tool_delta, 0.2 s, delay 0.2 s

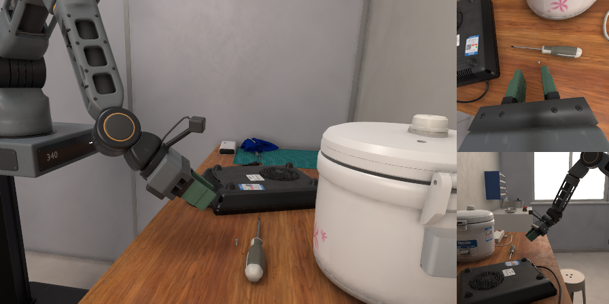R -38 210 513, 78 61 14, 16 2 -99, 30. Camera 313, 1 24 97, 100 -4 0

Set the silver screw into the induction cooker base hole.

R491498534504499494500
